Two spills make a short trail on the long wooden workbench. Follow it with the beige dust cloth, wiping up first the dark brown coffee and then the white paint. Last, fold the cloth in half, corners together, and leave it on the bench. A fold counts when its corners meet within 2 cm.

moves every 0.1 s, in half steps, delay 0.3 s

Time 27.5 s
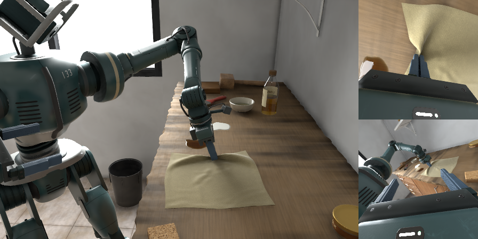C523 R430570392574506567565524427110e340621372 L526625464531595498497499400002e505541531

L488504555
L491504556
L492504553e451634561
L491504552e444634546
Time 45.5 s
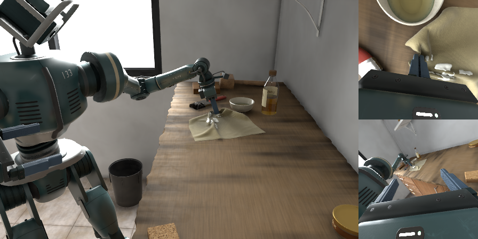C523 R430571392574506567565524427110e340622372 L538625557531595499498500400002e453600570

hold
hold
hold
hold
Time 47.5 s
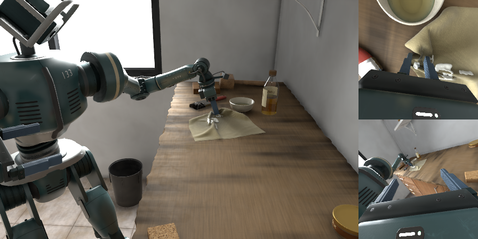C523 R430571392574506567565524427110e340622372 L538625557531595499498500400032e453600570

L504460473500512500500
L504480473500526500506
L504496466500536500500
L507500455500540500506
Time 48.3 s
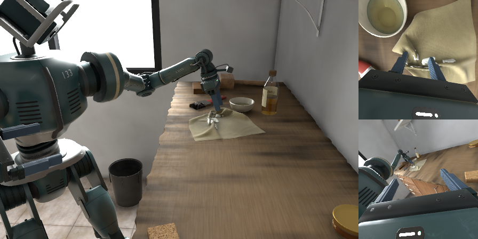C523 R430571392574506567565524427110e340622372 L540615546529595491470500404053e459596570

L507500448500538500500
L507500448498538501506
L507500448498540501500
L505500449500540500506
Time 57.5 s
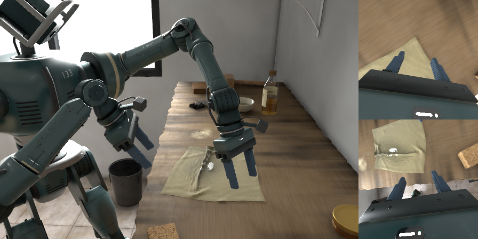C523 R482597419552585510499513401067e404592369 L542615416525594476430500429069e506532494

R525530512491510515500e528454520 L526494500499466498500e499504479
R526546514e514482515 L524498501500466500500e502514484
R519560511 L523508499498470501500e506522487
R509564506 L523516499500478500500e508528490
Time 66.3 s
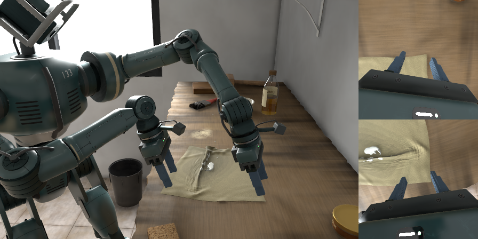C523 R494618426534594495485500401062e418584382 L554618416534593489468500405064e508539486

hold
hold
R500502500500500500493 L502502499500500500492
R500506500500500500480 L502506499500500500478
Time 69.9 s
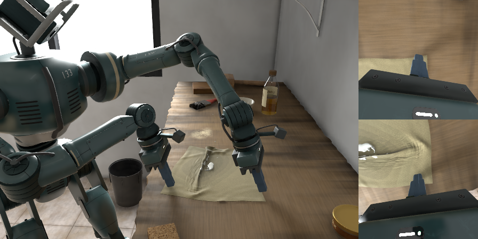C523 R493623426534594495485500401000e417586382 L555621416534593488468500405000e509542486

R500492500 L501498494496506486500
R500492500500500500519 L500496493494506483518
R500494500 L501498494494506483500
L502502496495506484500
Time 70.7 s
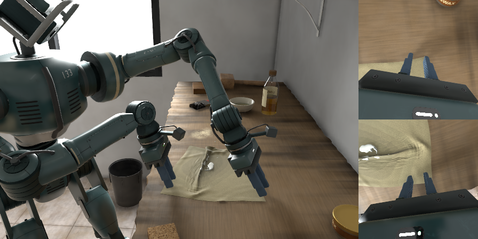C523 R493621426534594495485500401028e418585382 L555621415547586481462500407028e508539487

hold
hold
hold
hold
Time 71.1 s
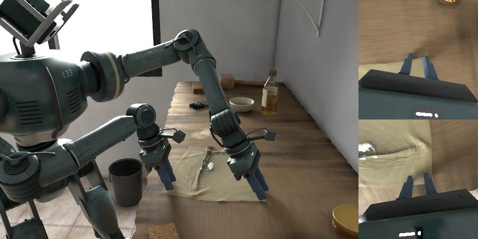C523 R493624426534594495485500401028e417586382 L555624414548586480462500407028e508539487

hold
hold
R500504500 L500502500
R498506501 L500506500
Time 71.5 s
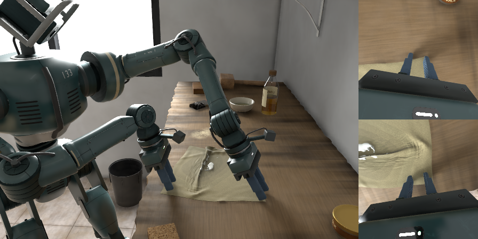C523 R493624426534594495485500401028e417586382 L555624414548586480462500407028e508539487

R498508501 L500508500
R500510500 L501510502
L501512502
R500510500501500502491 L501512502501500502491
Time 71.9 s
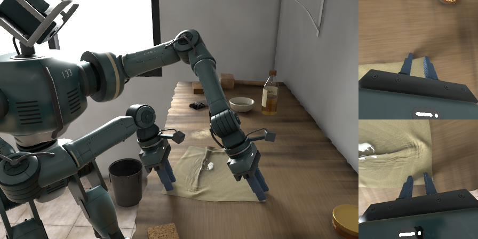C523 R493624426534594495485500401028e417587382 L555624414548586480462500407028e508540486

hold
hold
R499510498499500503497 L501510502501500502497
hold
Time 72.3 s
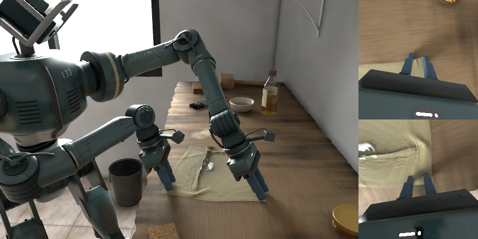C523 R493624426535594495485501401022e417587382 L555624414548585480462499407021e508540486

L501512502
R501510497498500501493 L501512502503500501493
L501510502
R501510497501500502497 L501510502501500502497
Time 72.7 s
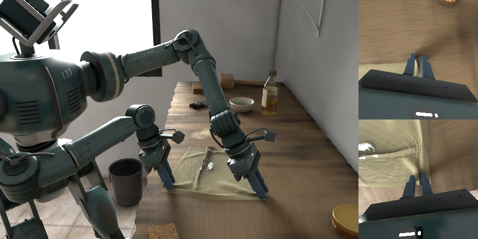C523 R493624426534594495485500401017e417587382 L555624414548586480462499407017e508540486

L501512502
R501508497499500503505 L501512502501500502505
R501510497498500501500
hold
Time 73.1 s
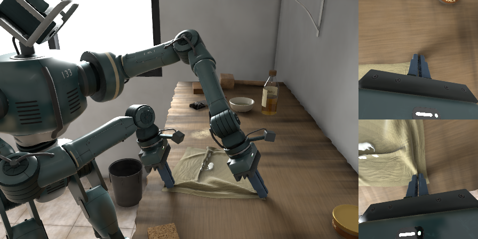C523 R493624426534594496485501401005e417587382 L555624414548586480462500408004e508540486

hold
R500510500499500503497 L501510502
R500510500499500503495
R502510499501500502505 L501512502
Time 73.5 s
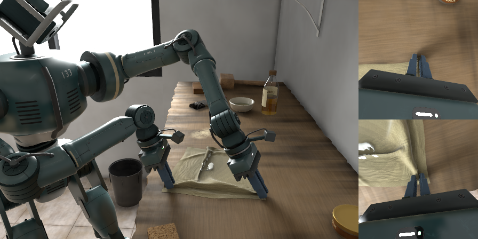C523 R493624426535594495485500401010e417587382 L555624414548586480462500408009e508540486

R502508499501500502507
hold
R500510500
R500510500500500500491 L501512502501500502491
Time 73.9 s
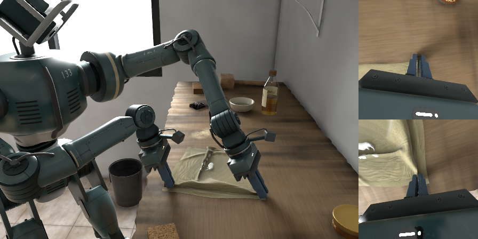C523 R493624426534594495485500401008e417587382 L555624414548586480462500408009e508540486

hold
hold
hold
hold
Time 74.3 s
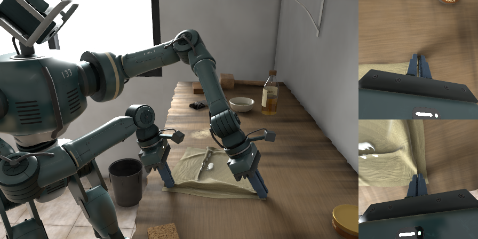C523 R493624426534594495486500401002e417587382 L555624414548586480462500408004e508540486

hold
hold
hold
L501510502
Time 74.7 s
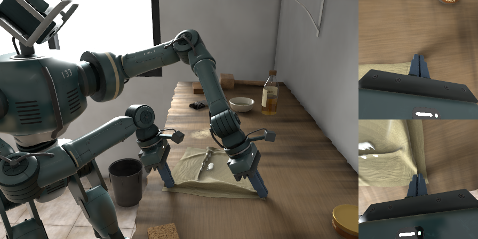C523 R493624426535594495485500401002e417587382 L555624414548586480462500408002e508540486

R502504496 L501506502
R501486490 L501488497
R501460480501500502500 L502462492e497488507
R500424474503500501500 L502426484e494478509
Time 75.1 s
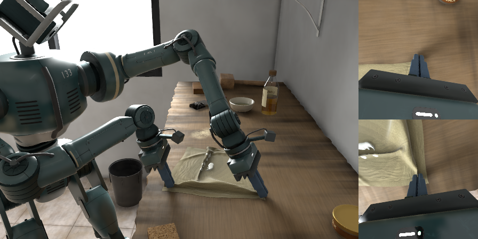C523 R493624426534594495485500401002e417587382 L555624414548586480462500408002e508540486

R500402467503498501500 L501404483502498499500e491472508
R499398465503498501500 L501394480e490472507
R499400462503500501500 L501396483e492476505
R500406464 L502402484e493482504
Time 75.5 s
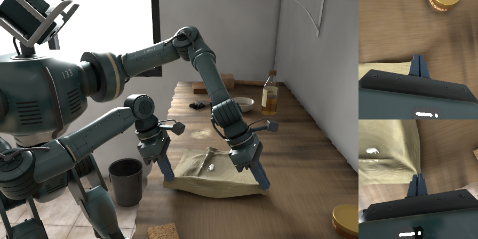C523 R493613422534594496486501401002e417583380 L555613412547586480462500407002e507537487

R500410467498500501500 L501408487e496488501
R501414468e498434494 L501414487e496496498
R500418471e496428493 L502420489e499504496
R500434474497502499500 L502438492e503508493
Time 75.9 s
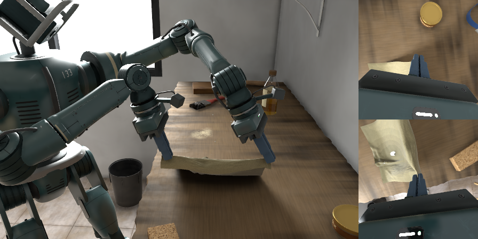C523 R493592415533594498486503401002e417572377 L556592409547586481462500407002e506532489

R500454481 L501460494e504508495
R502478492 L501482497e502506496
hold
R500502500
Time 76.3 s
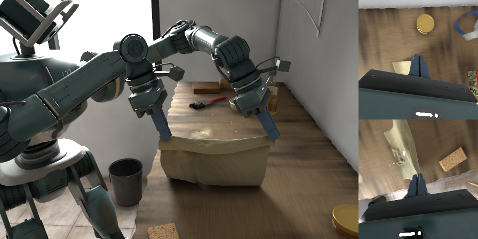C523 R493577409533594496486501401002e416558376 L556577407547586481462500407002e505532488

hold
hold
hold
hold
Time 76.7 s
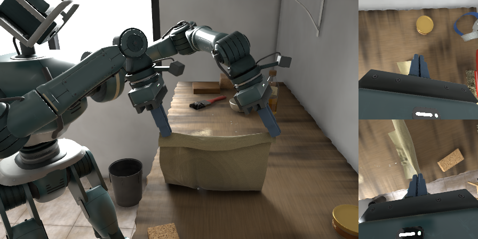C523 R493575408533594496486501401002e416557376 L556575407548586481462501407002e506533487

hold
hold
hold
hold
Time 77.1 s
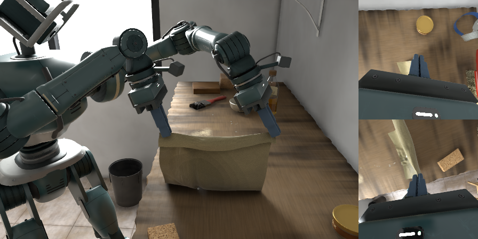C523 R493575408533594496485501401002e416557376 L556575407548586481462501407002e506533487

hold
hold
hold
hold
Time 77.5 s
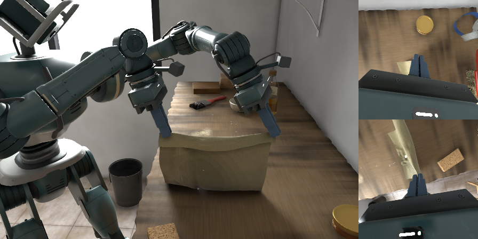C523 R493575408533594496485501401002e416557376 L556575407548586481462501407002e506533487

hold
hold
hold
hold
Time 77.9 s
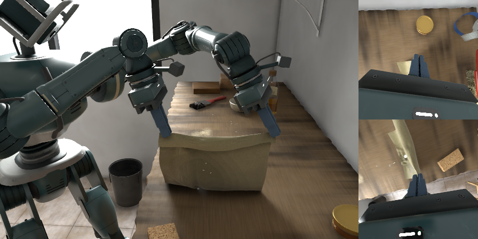C523 R493575408533594496485501401002e416557376 L556575407548586481462501407002e506533487

hold
hold
hold
hold
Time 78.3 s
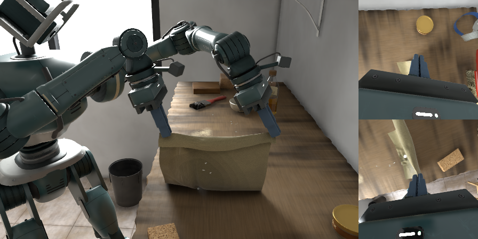C523 R493575408533594496485501401002e416557376 L556575407548586481462501407002e506533487

hold
hold
hold
hold
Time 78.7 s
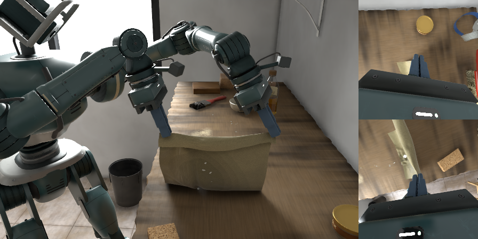C523 R493575408533594496485501401002e416557376 L556575407548586481462501407002e506533487

hold
hold
hold
hold
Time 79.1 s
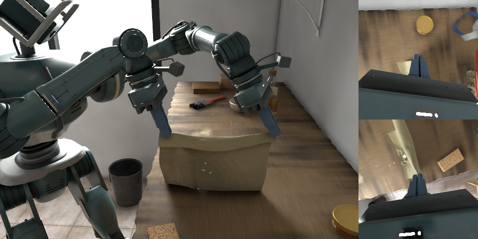C523 R493575408533594496485501401002e416557376 L556575407548586481462501407002e506533487

hold
hold
hold
hold
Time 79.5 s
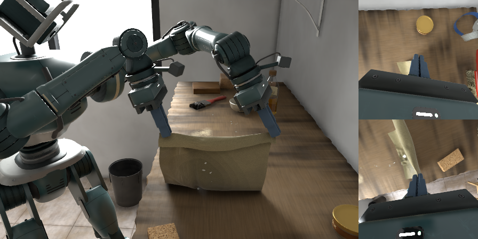C523 R493575408533594496485501401002e416557376 L556575407548586481462501407002e506533487

hold
hold
hold
hold
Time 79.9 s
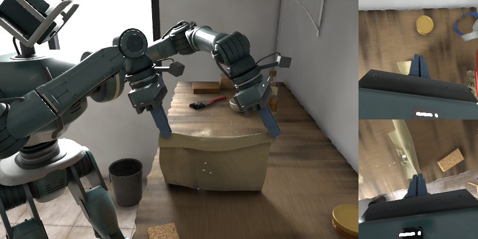C523 R493575408533594496485501401002e416557376 L556575407548586481462501407002e506533487

hold
hold
hold
hold
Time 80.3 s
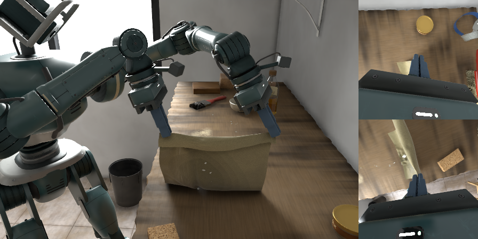C523 R493575408533594496485501401002e416557376 L556575407548586481462501407002e506533487

hold
hold
hold
hold
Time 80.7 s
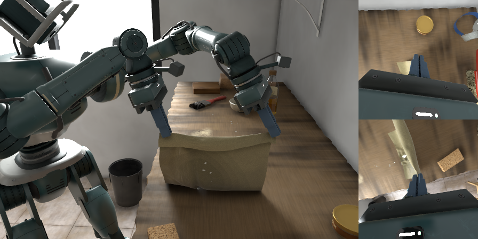C523 R493575408533594496485501401002e416557376 L556575407548586481462501407002e506533487

hold
hold
hold
hold
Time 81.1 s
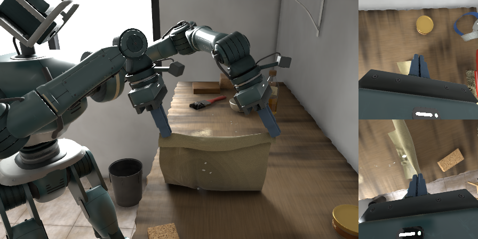C523 R493575408533594496485501401002e416557376 L556575407548586481462501407002e506533487

hold
hold
hold
hold
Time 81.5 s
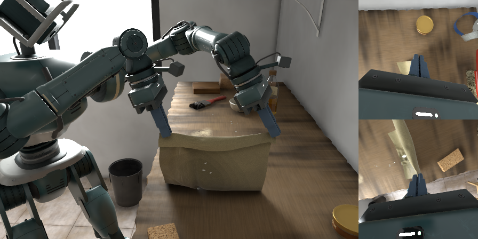C523 R493575408533594496485501401002e416557376 L556575407548586481462501407002e506533487

hold
hold
hold
hold
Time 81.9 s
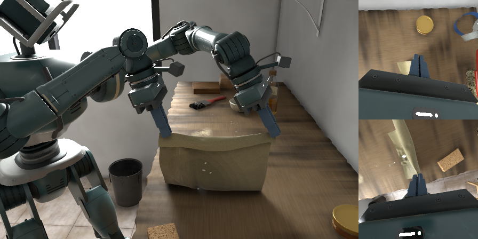C523 R493575408533594496485501401002e416557376 L556575407548586481462501407002e506533487

hold
hold
hold
hold
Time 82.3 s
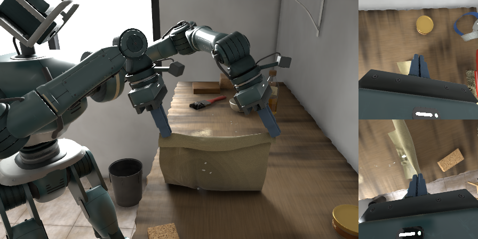C523 R493575408533594496485501401002e416557376 L556575407548586481462501407002e506533487

hold
hold
hold
hold
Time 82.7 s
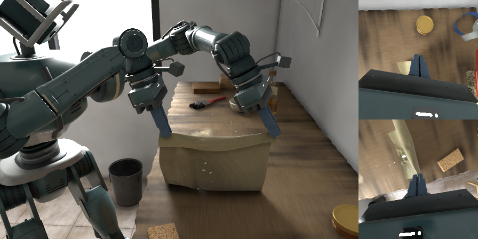C523 R493575408533594496485501401002e416557376 L556575407548586481462501407002e506533487

hold
hold
hold
hold
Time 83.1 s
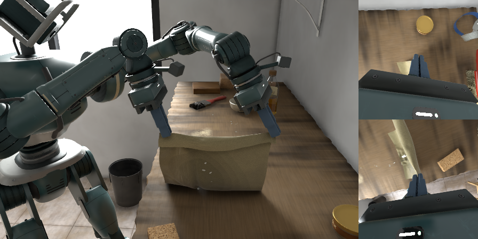C523 R493575408533594496485501401002e416557376 L556575407548586481462501407002e506533487

hold
hold
hold
hold
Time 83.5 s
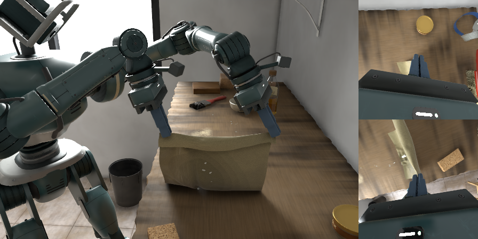C523 R493575408533594496485501401002e416557376 L556575407548586481462501407002e506533487

hold
hold
hold
hold
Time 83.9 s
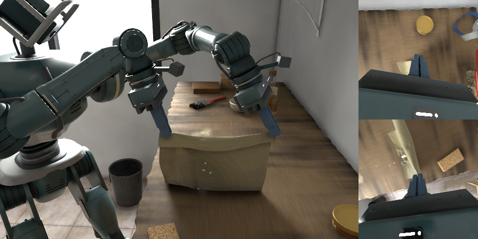C523 R493575408533594496485501401002e416557376 L556575407548586481462501407002e506533487

hold
hold
hold
hold
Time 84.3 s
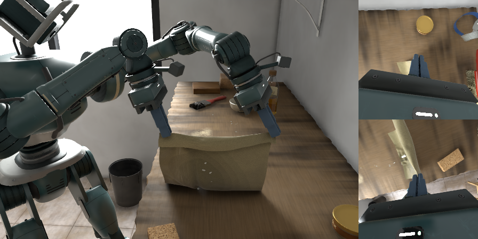C523 R493575408533594496485501401002e416557376 L556575407548586481462501407002e506533487

hold
hold
hold
hold
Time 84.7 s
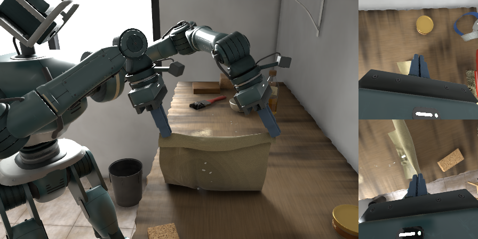C523 R493575408533594496485501401002e416557376 L556575407548586481462501407002e506533487

hold
hold
hold
hold
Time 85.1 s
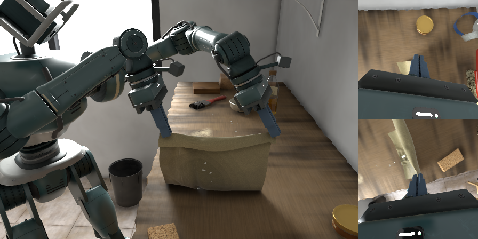C523 R493575408533594496485501401002e416557376 L556575407548586481462501407002e506533487

hold
hold
hold
hold
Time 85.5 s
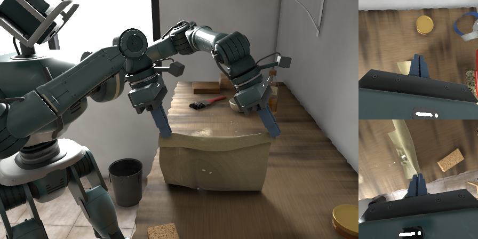C523 R493575408533594496485501401002e416557376 L556575407548586481462501407002e506533487

hold
hold
hold
hold
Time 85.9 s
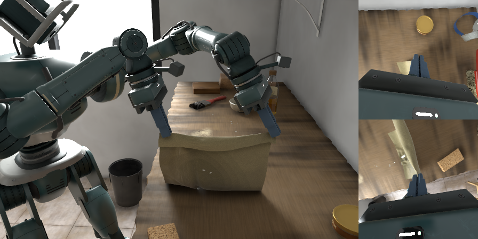C523 R493575408533594496485501401002e416557376 L556575407548586481462501407002e506533487

hold
hold
hold
hold
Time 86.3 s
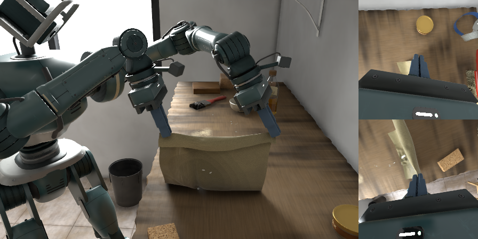C523 R493575408533594496485501401002e416557376 L556575407548586481462501407002e506533487

hold
hold
hold
hold
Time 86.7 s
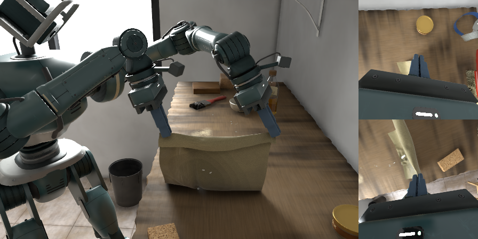C523 R493575408533594496485501401002e416557376 L556575407548586481462501407002e506533487

hold
hold
hold
hold
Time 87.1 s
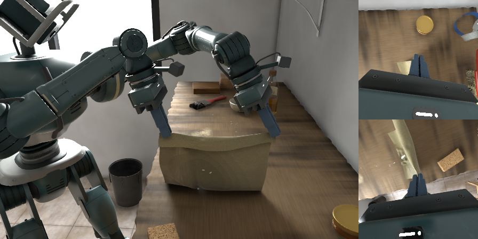C523 R493575408533594496485501401002e416557376 L556575407548586481462501407002e506533487

hold
hold
hold
hold
